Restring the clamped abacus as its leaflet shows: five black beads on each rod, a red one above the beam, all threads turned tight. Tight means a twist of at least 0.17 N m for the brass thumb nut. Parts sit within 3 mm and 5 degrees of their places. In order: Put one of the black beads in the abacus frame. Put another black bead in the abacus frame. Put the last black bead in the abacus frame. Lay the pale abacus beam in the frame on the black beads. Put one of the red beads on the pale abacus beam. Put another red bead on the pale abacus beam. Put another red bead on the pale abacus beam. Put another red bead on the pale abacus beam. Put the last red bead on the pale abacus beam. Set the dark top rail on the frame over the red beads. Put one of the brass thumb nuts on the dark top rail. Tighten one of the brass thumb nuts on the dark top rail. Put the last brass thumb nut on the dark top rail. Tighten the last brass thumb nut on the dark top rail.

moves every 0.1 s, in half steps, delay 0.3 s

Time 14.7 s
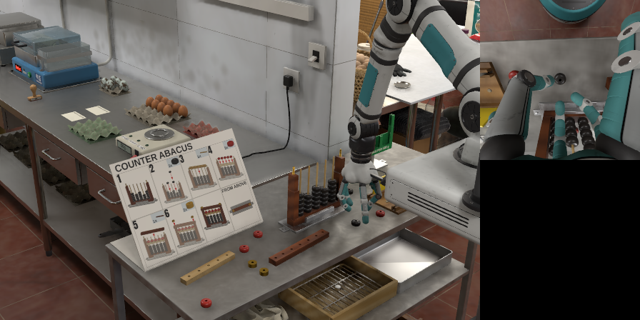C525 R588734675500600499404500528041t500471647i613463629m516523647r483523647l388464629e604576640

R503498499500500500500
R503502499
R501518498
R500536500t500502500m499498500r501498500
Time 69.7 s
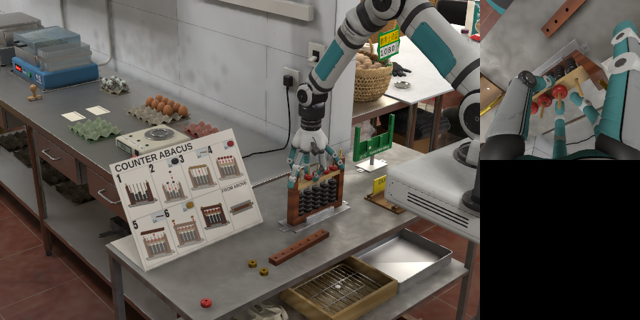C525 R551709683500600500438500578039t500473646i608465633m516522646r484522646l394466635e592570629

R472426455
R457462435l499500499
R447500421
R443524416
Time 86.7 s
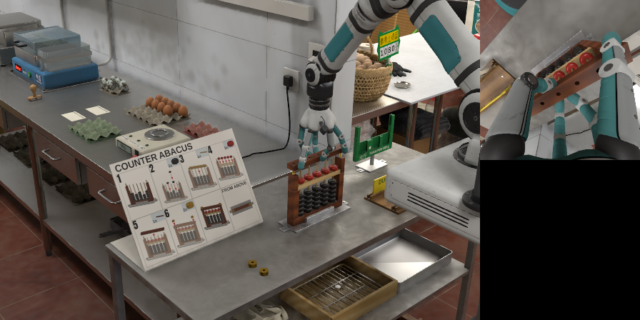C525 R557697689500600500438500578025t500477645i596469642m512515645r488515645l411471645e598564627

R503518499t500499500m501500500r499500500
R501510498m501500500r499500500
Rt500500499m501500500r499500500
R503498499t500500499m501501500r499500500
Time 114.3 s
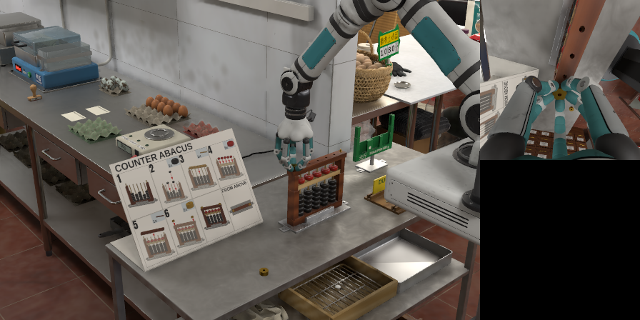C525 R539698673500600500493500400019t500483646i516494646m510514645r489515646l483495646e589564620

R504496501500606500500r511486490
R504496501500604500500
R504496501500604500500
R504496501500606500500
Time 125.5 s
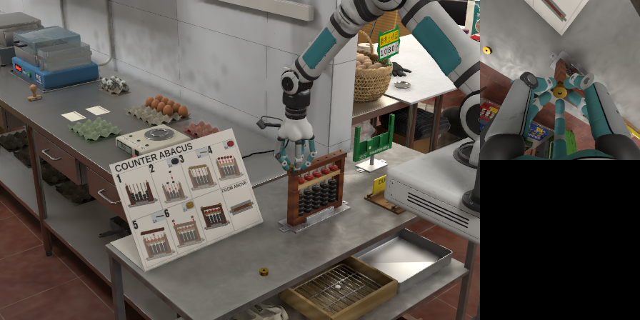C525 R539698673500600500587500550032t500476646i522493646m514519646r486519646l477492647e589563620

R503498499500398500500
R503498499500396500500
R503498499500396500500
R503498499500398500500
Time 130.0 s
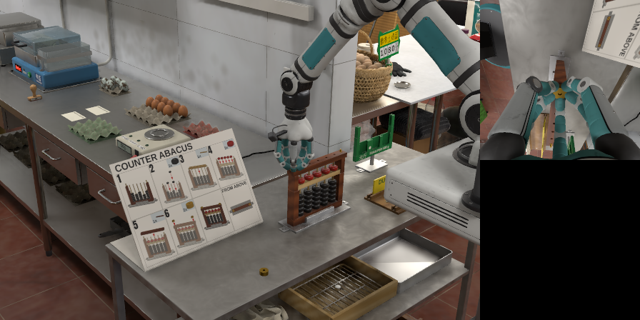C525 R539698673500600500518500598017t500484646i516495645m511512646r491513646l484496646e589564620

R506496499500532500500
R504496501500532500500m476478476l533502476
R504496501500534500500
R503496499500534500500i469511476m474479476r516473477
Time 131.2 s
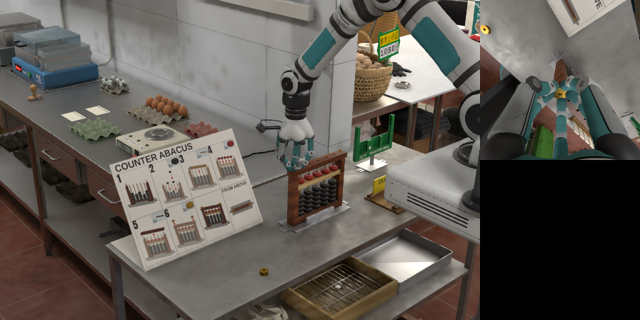C525 R539698673500600500580500560017t500483646i515493646m513511646r493515646l487490645e589564620

Rt501518489i477511484m479482481r512477483l522509485
Rt500506497i492504496m492494496r503491496l508503496
Rt500499500i500500501m499500500r499500500l500499500
Ri500500499m500501500r499500500
Rt500500499i500501499l500500499
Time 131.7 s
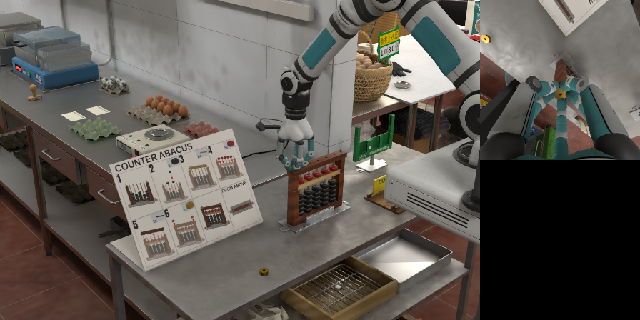C525 R539698673500600500584500554018t500483646i515493646m513511646r494515646l487491645e589564620

Rt500500499i500501499m499501499r499500499l500501499
Rt500498499i502500499m500503499r498502499l498500499
Rt500498499i503500499m501504499r497503499l497500499
Rt500498499r498502500
Rt500499500i501500500
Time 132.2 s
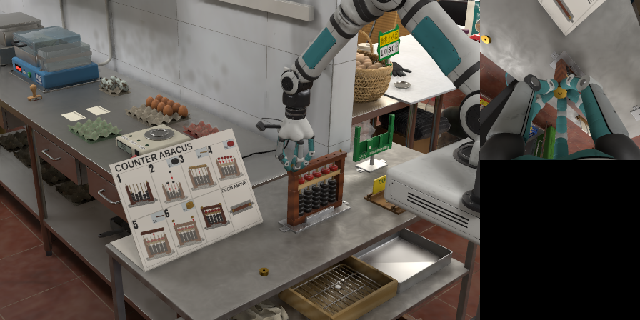C525 R539698673500600500585500553022t500480646i517491646m515512646r493517646l484490646e589564620

R503494499502498501500t500498501i503500501m501503501r497503501l496500501
R502478497502488501500t500496501i505500501m501505501r495503501l494501501
R499462490500476500500t500496501l494501502
R496460478500468500500m500504501r496501500
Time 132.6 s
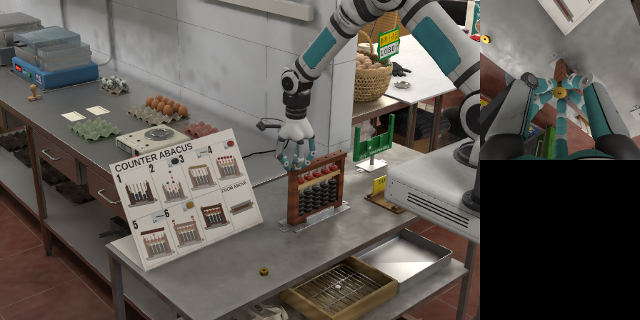C525 R539698673500600500585500553028t500478645i520491645m516515645r490519646l482490645e589564620

R492468466500464500500i502500500
R485484457500464500500t500499500l498501500
R483502450498464499500m500501500
R483516450498462499500
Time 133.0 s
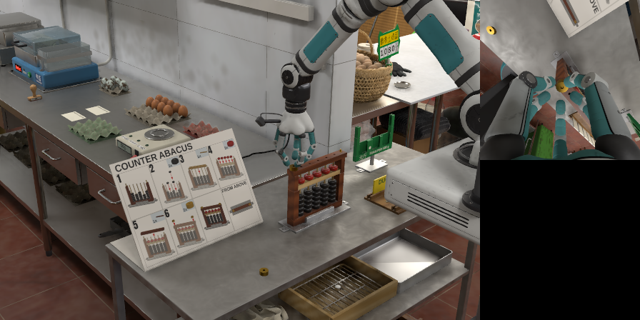C525 R538692671500600500575500566036t500474646i524491646m516520646r486521646l476491646e591560617

R485522454500462500500
R487524455499464502500
R487526455499464502500
R487530455500464500500
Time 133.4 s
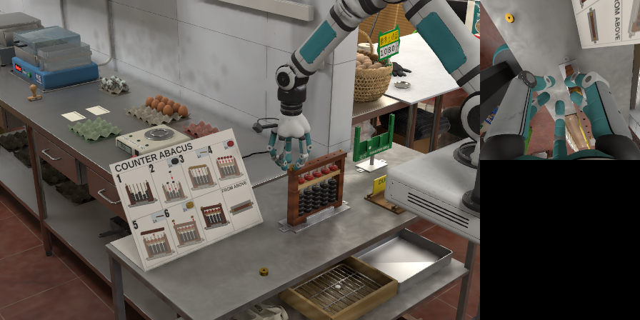C525 R535692661500600500554500584038t500473646i525491646m516521646r484522646l474492646e589558612

R487532458500464500500
R486532460500464500500
R487532458499464502500
R489534459499464502500
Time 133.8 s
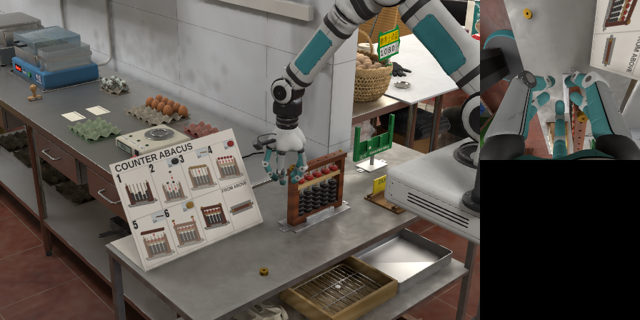C525 R531698651500600500529500596038t500473646i525491646m516522646r484522646l474492646e585559609

R488534461500464500500
R488534461500462500500
R486532460499462502500
R486534460499464502500
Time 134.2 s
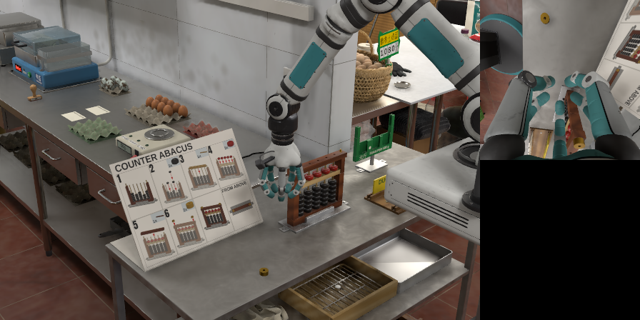C525 R528706642500600500502500600038t500473646i525491646m516522646r484522646l474492646e580562608

R488534461500464500500
R488534461502464501500
R488534461499464502500
R489536459499464502500
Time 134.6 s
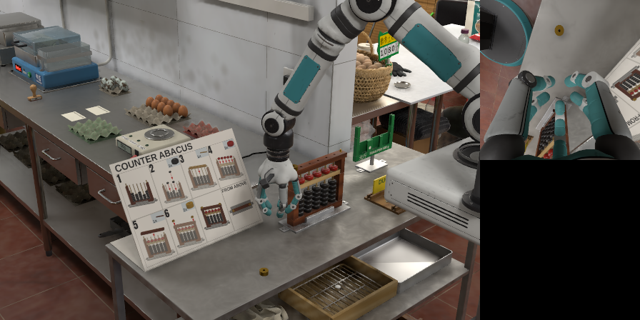C525 R524713633500600500475501597038t500473646i525491646m516522646r484522646l474492646e575567605

R489536462500464500500
R488536461500464500500
R487534462500464500500
R488536463499464502500
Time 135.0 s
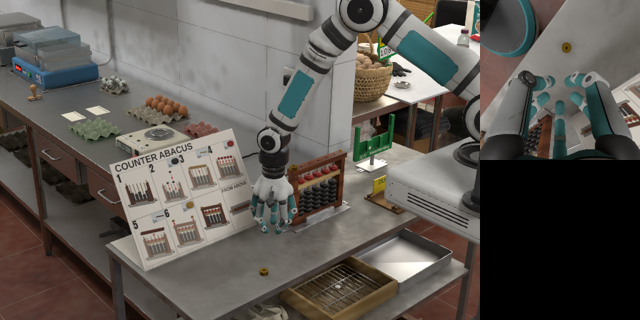C525 R521721625500600500449500586038t500473646i525491646m516522646r484522646l474492646e569572602

R490538465499464502500
R492536468500466500500
R493532474502470501500
R497520486501482503500
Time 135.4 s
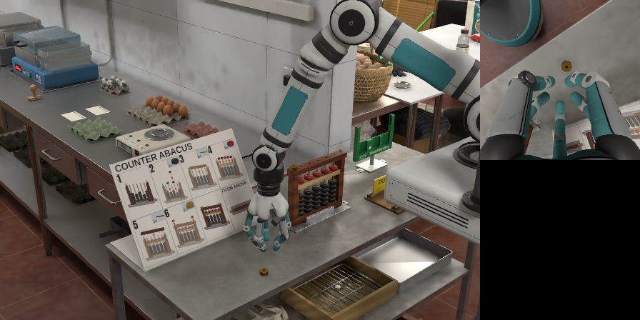C525 R518730617500600500428501569038t500473646i525491646m516522646r484522646l474492646e564578599

R501506496499494502500
hold
hold
R501516498
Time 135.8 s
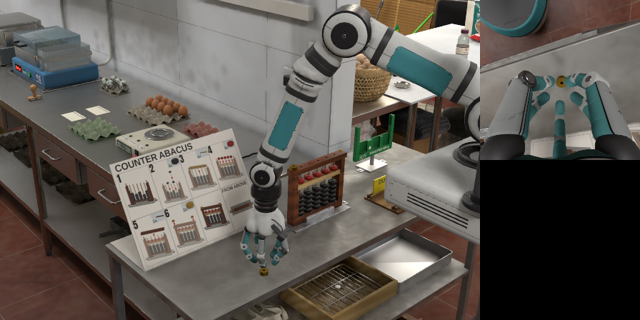C525 R516737611500600500415500552038t500473646i525491646m516522646r484522646l474492646e560583597

R499534497t500501500i499501500m499499500r501499500l501500500
R501540498t500505500i496502500m497496500r503497500l505501500
R503534499t500508500i493503500m495494500r505494500l508503500
R502520501t500505500m497496500r502496500l505502500
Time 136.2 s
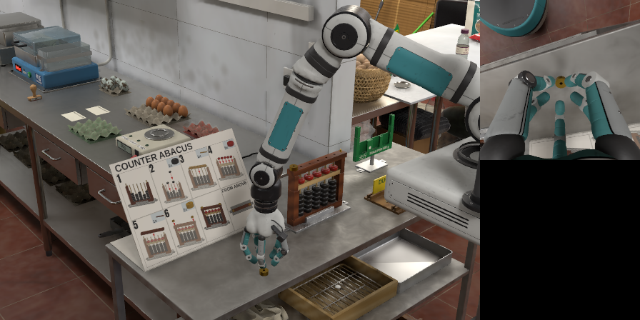C525 R516738611500600500415500552038t500473646i525491646m516522646r484522646l474492646e559584597

Rt500505500m497496500r502496500l505502500
Rt500504500i496501500m497497500r503496500l504501500
Rt500505498i494502497m495494497r504494497l507502497
Rt500509495i487504493m491488492r508489493l513504492
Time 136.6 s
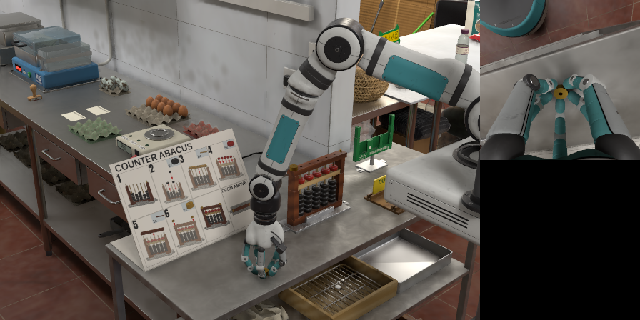C525 R516746611500600500415500552026t500480646i520494646m513517647r488517646l480494647e557591598

Rt500513492i482505489m488484488r511486489l518506488
R503494499500498500500t500512493i483505490m489485489r510487490l517506489
R503476499500492500500
R503454499500484500500l515507491
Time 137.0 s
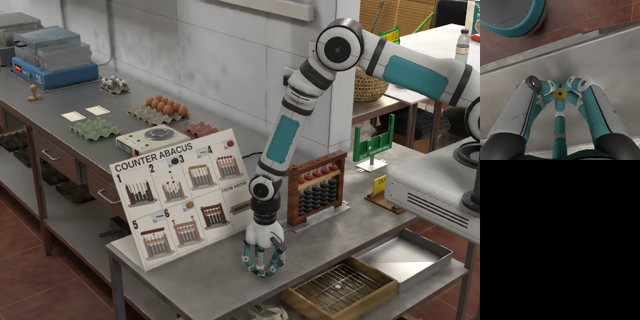C525 R516746611500600500415500552020t500482646i517495646m511515646r490514646l483494646e557591598

R505430503500476500500
R509412511500468500500
R518404524500464500500
R526408534500464500500
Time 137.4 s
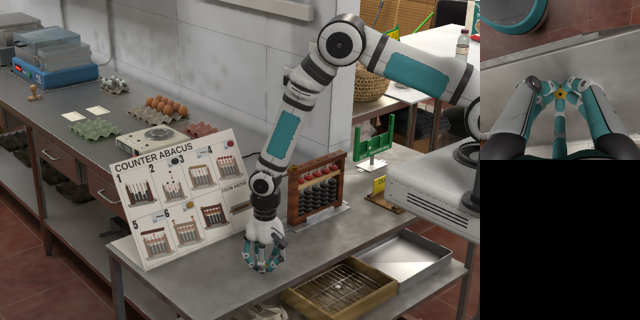C525 R516741611500600500412500547018t500483646i517495645m511514646r490514645l484494645e558587597

R533418544500464500500
R539426553500462500500
R546434561501462498500
R548442568501464498500
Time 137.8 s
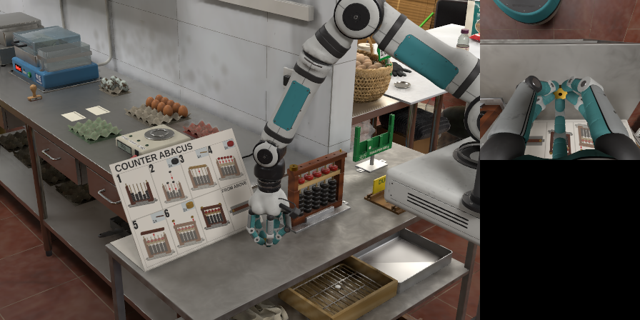C525 R519722616500600500403500523018t500483645i517495645m511514646r490514645l484494645e567571597

R551450572500464500500
R554456574500464500500
R555462577501464498500
R557468576501462498500
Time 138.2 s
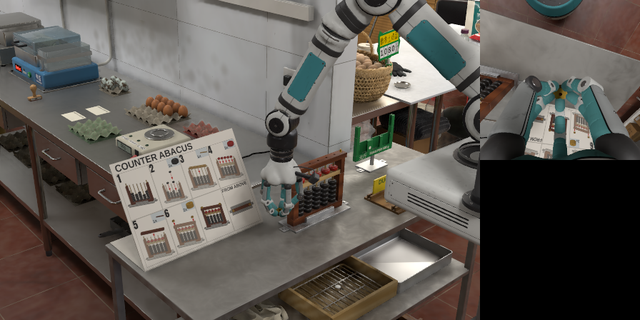C525 R528708629500600500400500495018t500483645i517495645m511514646r490514645l484494645e578561602

R556470578501462498500
R558472579501464498500
R558472579500464500500
R558472579500464500500
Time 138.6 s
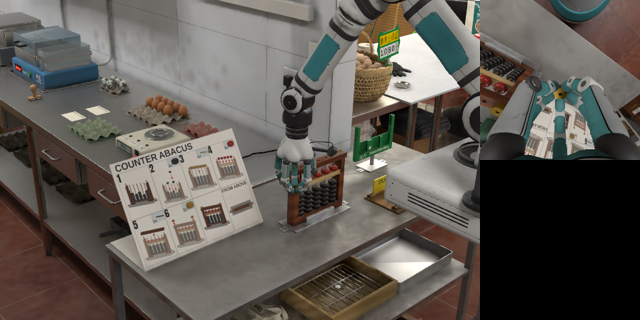C525 R539700646500600500405500468018t500483645i517495645m511514646r490514645l484494645e588556608

R558474579500462500500
R556474578501462498500
R556474578503464499500
R558474579502464501500i483503490m488485489r509488492l515508491
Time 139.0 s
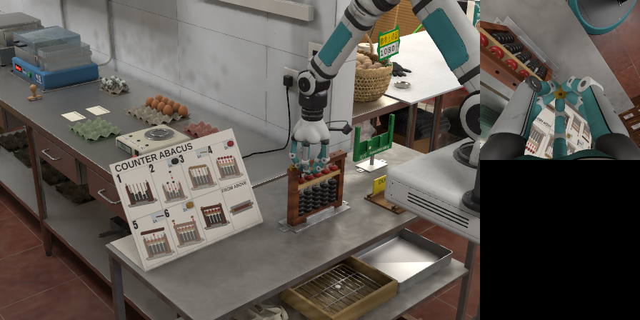C525 R551694663500600499417500444018t500483645i517495645m511514646r490514645l484494645e596555614

R558476579500464500500
R558478579501464498500
R558480579501464498500
R556486575500464500500
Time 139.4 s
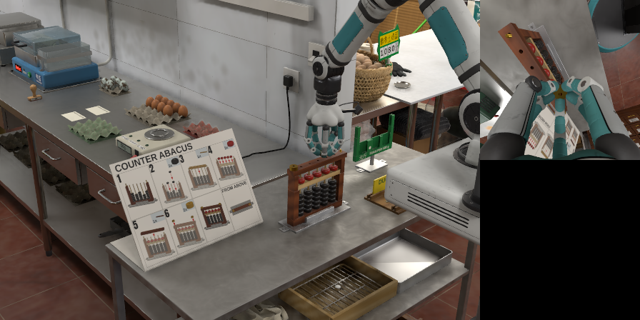C525 R562689681500600500436500423018t500483646i516495645m511514646r490514645l484495645e603555620

R544498560500470500500
R530506542502480501500
R516506520503490499500
hold
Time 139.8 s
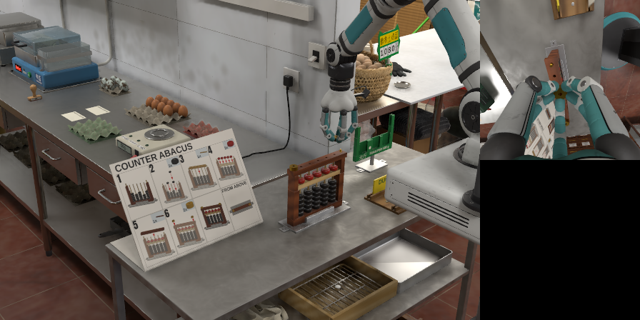C525 R574685698500600499459499409019t500483645i516495645m511514646r490514645l484495645e608558627

hold
R502498497500500500500
hold
R503498499
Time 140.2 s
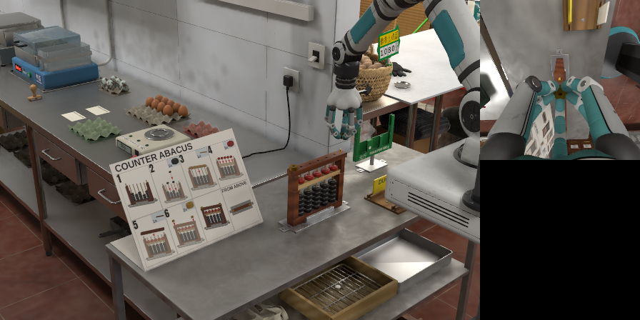C525 R578686704500600500468500405019t500483645i516495645m511514646r490514645l484495645e610561630

R500500500
R500516500
R498532499i484504490r508487491
R498536499
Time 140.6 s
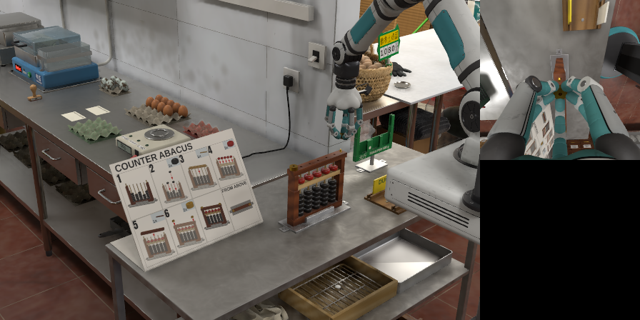C525 R578686704500600500468500405019t500483645i516495645m511514646r490514645l484495645e610561630

R501530498
R501516498
hold
R501500498
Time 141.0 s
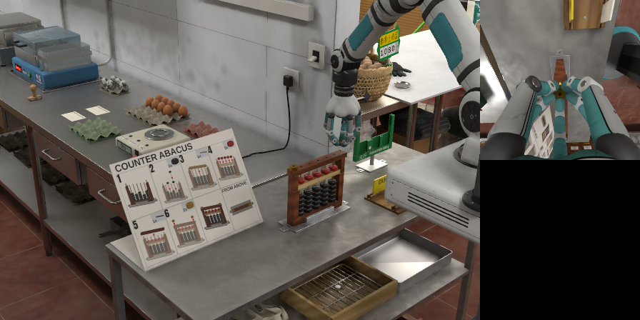C525 R577693704501600500468500405019t500483645i516495645m511514646r490514645l483495646e608564633

hold
R504498498
hold
R503500499
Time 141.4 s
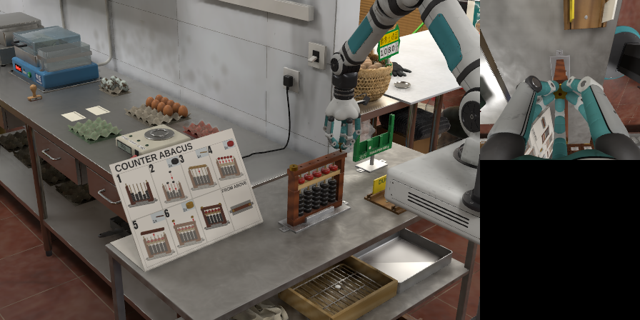C525 R577695704500600500468500405019t500483645i516495645m511514646r490514645l483495646e608565633

R504506498
R504510498
R502512497
R501508498
hold
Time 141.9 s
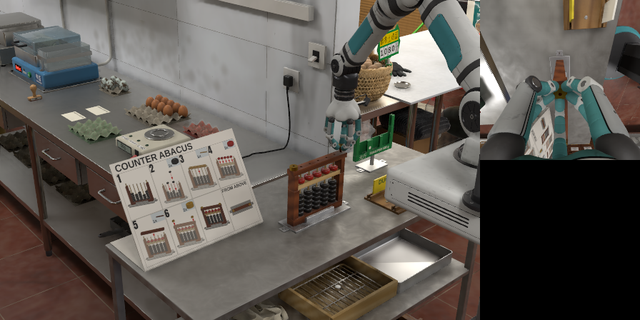C525 R578696704500600500468500405019t500483645i516495645m511514646r490514645l483495646e608565634

Ri485504492r510488492l516507490
hold
hold
R504498498500544500500
R504498498500588500500
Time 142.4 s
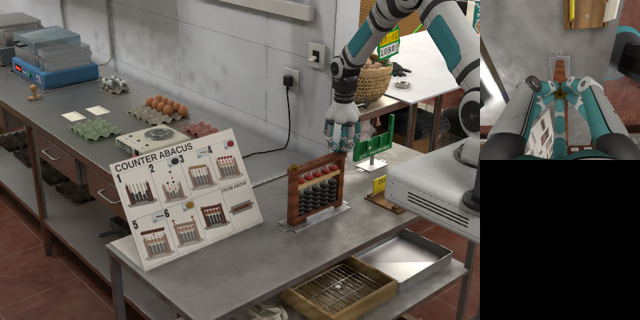C525 R578697704500600500468500405019t500483645i516495645m511514646r489514645l483494646e608566634

R504500498500604500500
R504500498500606500500i485503491m487485488r509487491l516508489
R504498498500606500500
R503498499500606500500
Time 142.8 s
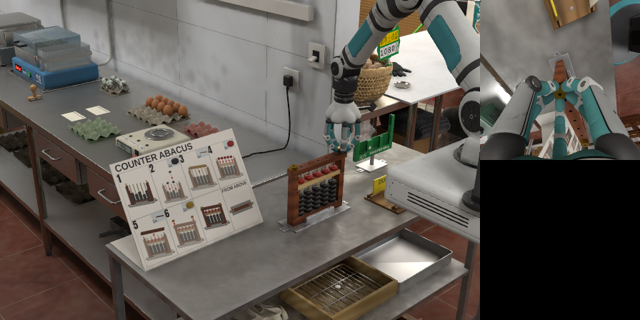C525 R578697704500600500433500426019t500483645i516495645m511514646r490514646l483495646e608566634

R503498499500606500500
R503498499500606500500
R503498499500606500500
R503498499500604500500
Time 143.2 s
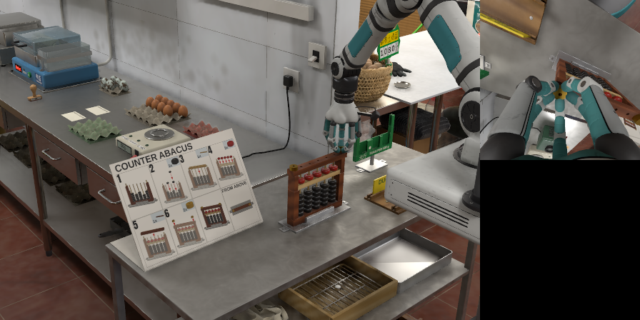C525 R578697704500600500400500495019t500483645i516495645m511514646r490514645l483495645e608566634

R503498499500604500500
R503500499500606500500
R503500499500606500500
R503498499500606500500
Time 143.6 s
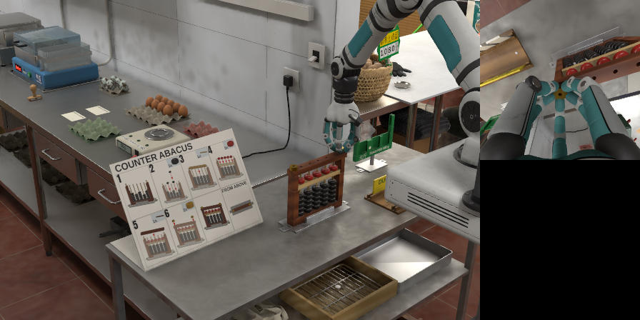C525 R578697704500600500426500567019t500483645i516495645m511514646r490514645l484495645e608566634

R503498499500606500500
R503500499500604500500
R503500499500604500500
R504498498500606500500
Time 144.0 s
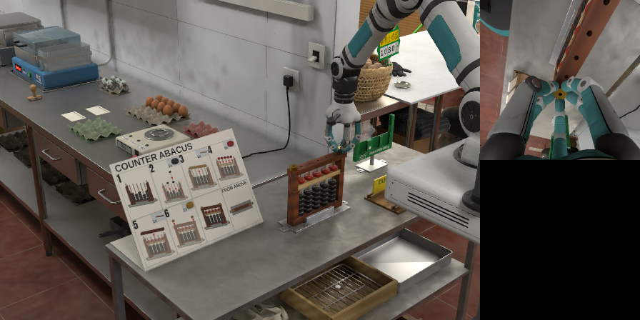C525 R577697704500600500496500600019t500483645i516495645m511514646r490514645l484495645e608566634

R504498498500606500500
R506500499500604500500i485504491m486486488l515507491
R506500499500604500500
R504500498500606500500
